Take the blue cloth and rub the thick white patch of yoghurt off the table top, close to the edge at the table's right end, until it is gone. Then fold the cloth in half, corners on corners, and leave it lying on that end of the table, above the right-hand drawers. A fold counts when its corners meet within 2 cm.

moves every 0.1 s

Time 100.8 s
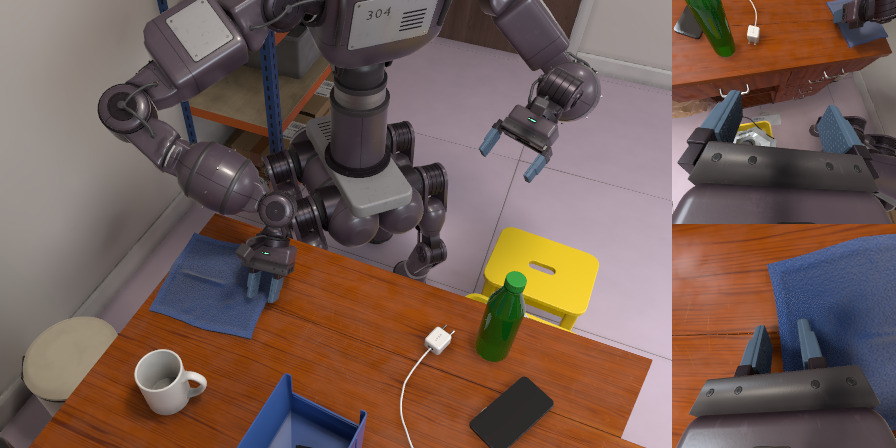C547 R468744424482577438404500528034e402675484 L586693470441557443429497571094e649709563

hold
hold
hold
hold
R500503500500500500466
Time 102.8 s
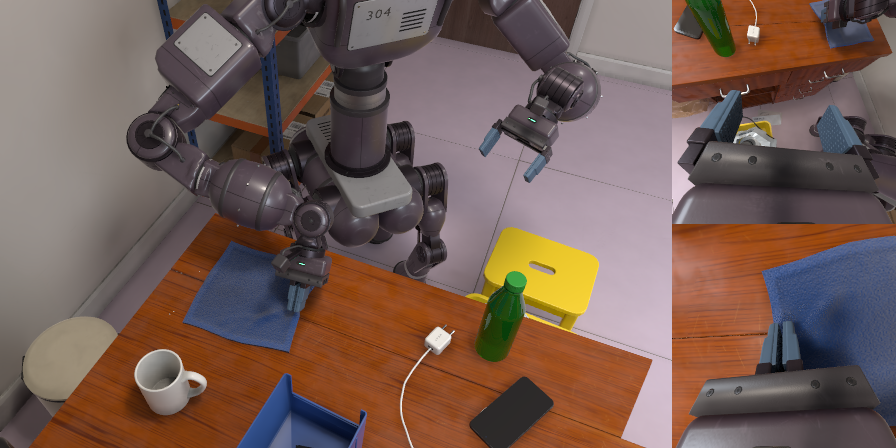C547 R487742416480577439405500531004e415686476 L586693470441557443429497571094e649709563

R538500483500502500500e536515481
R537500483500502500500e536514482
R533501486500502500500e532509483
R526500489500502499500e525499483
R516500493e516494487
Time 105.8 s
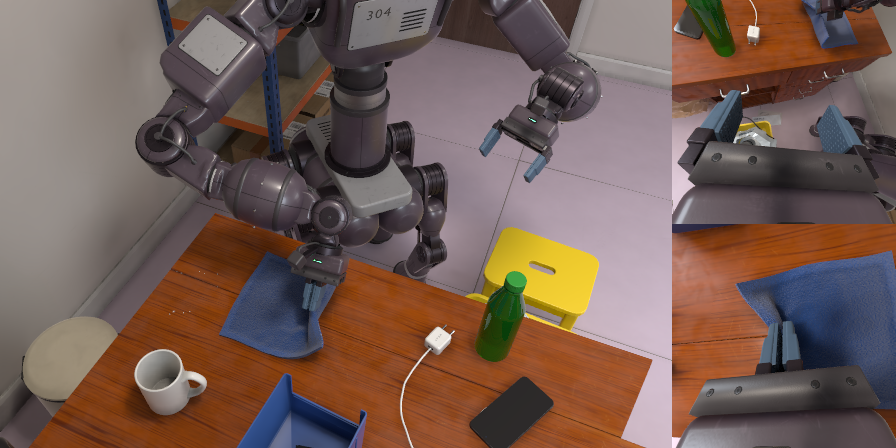C547 R491735414479577440406500534004e422683469 L586693470441557443429497571094e649709563

R453499517
R453500517501499500500
R453500517502499500500e464467521
R453500516
R460503514
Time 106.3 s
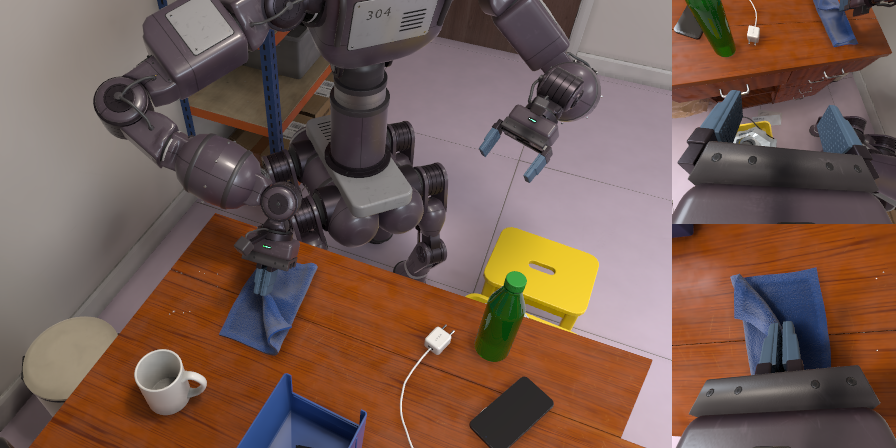C547 R467735422480578441405500533004e403668480 L586693470441557443429497571094e649709563

R468508511501500499500
R482511506
R493513502
R501510501
R501505500
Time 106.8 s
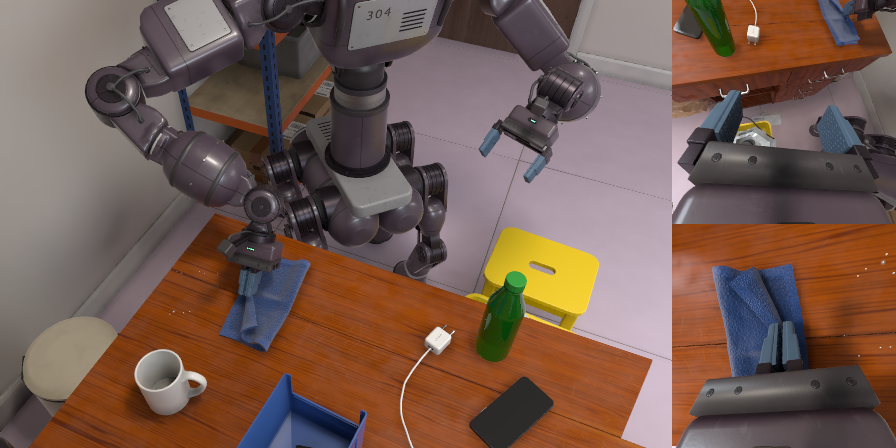C547 R461740424480579442405500532004e398665484 L586693470441557443429497571094e649709563

hold
hold
hold
hold
hold
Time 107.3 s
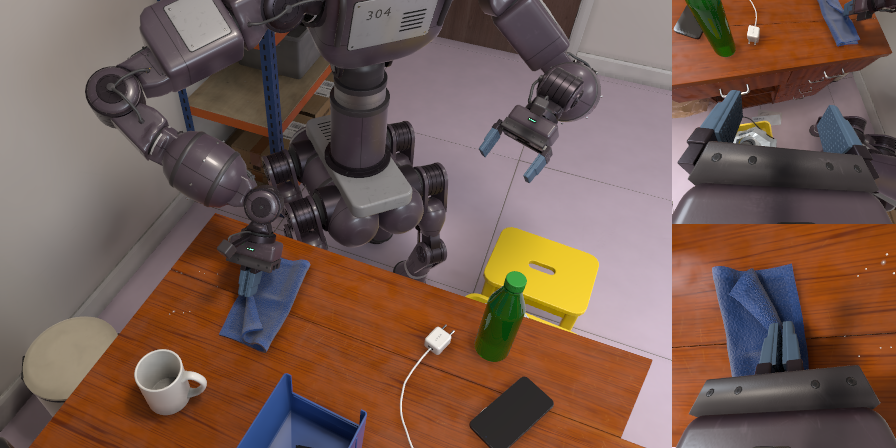C547 R461740424480579442405500532004e398666484 L586693470441557443429497571094e649709563

hold
hold
R500500500500500500523
hold
hold
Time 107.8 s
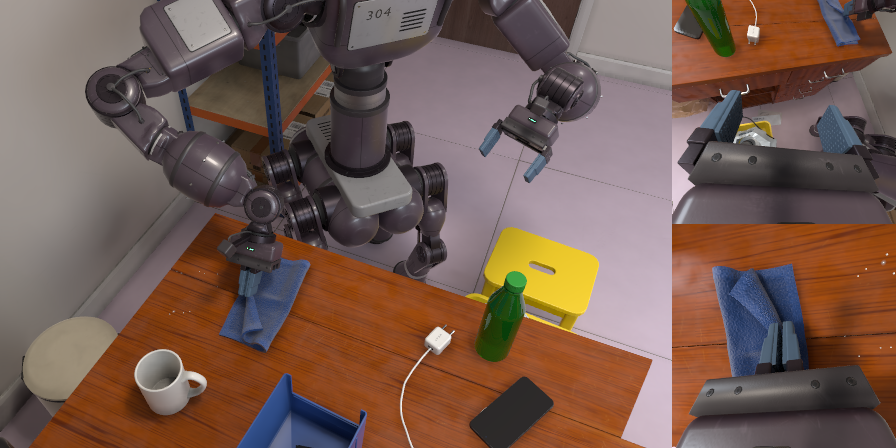C547 R461740424480579442405500532011e398666484 L586693470441557443429497571094e649709563

hold
hold
hold
R500499500
R500493500
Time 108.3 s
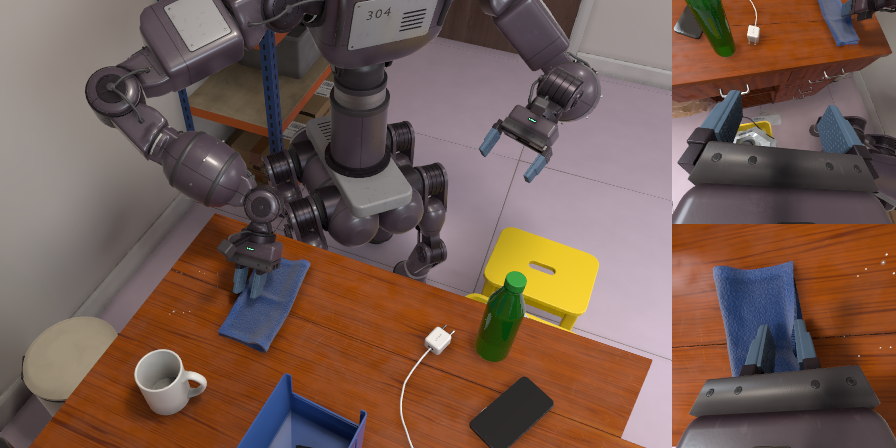C547 R461740424480579442405500532027e398665484 L586693470441557443429497571094e649709563

R500485500
R501478500
R502474502500500500516
R506468504501500500500
R510463507503500499539e500475495
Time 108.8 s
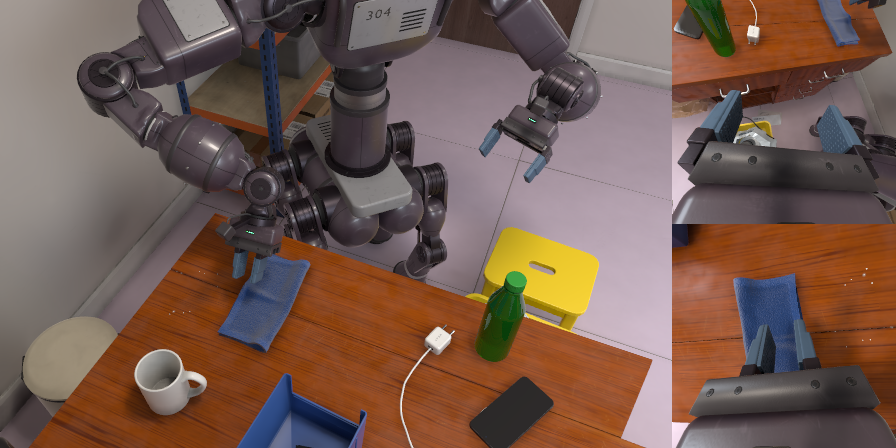C547 R462727425480579442405500532027e397658484 L586693470441557443429497571094e649709563

R515457510504500499500e501473494
R518453512504500499540e501473494
R519453514504500499538
R518456513505500499532
R514465509504500499500
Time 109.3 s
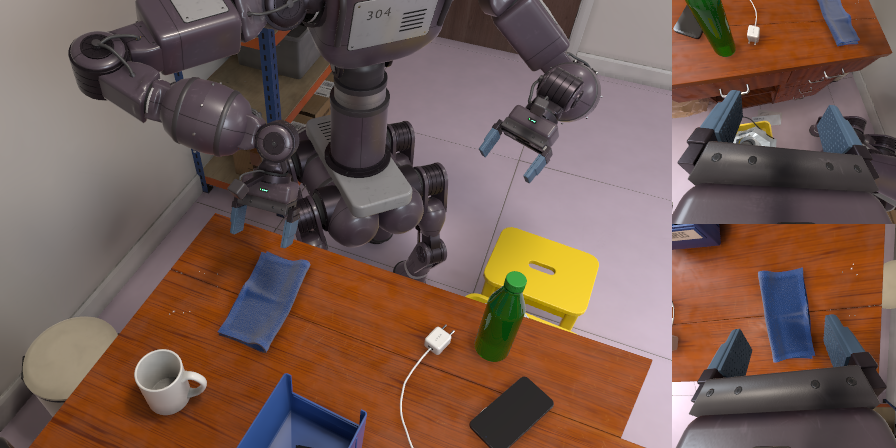C547 R470706431482583448405500532091e398646481 L586693470441557443429497571094e649709563

R509475506503500499500
R505488504
R502496501
hold
hold
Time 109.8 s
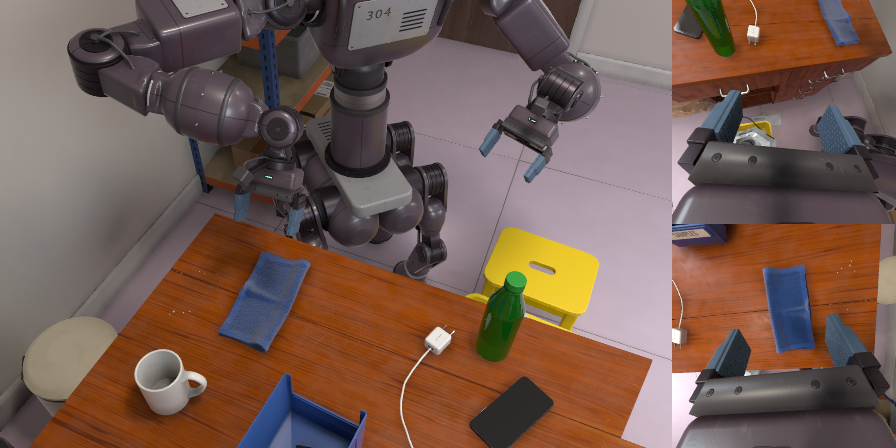C547 R473699433483585450405500532094e399644480 L586693470441557443429497571094e649709563

hold
hold
hold
hold
hold
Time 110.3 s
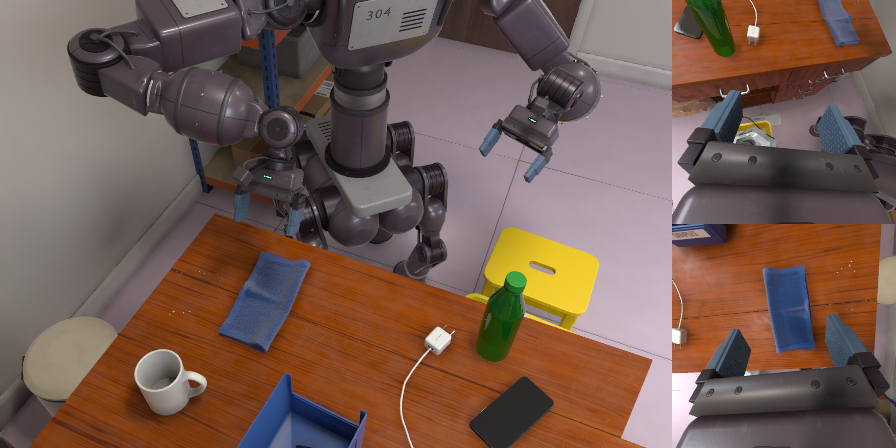C547 R472699433483585450405500532094e398644480 L586693470441557443429497571094e649709563

hold
hold
hold
hold
hold
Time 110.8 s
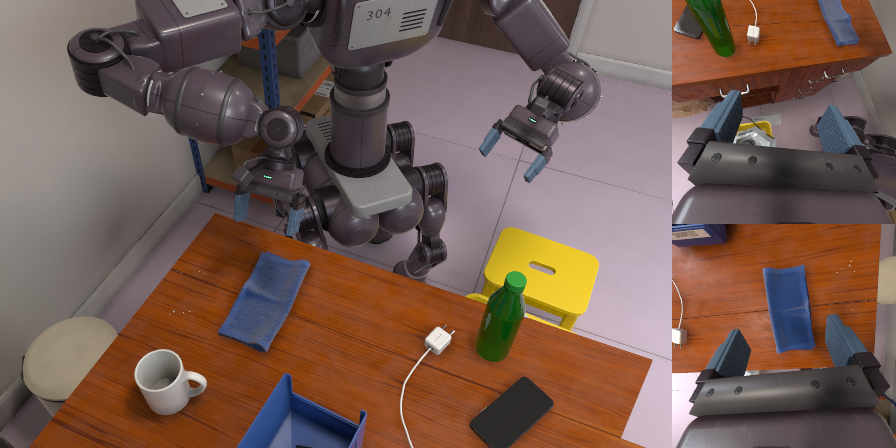C547 R472699433483585450405500532094e398644480 L586693470441557443429497571094e649709563

hold
hold
hold
hold
hold
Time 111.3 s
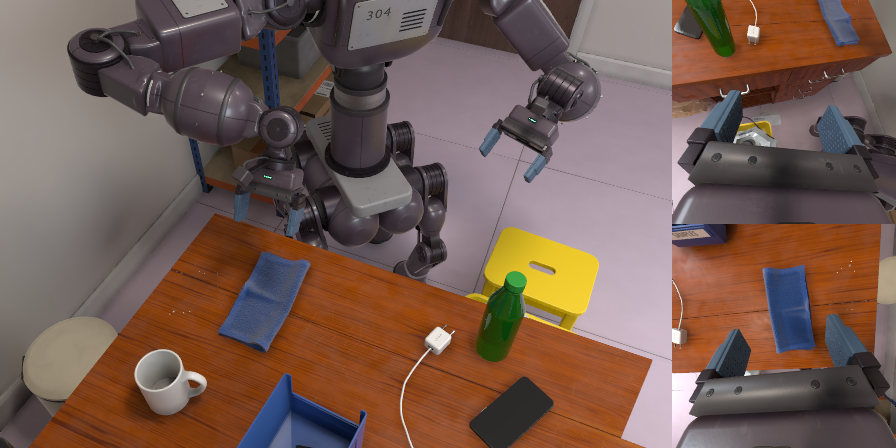C547 R472699433483585450405500532094e398644480 L586693470441557443429497571094e649709563

done
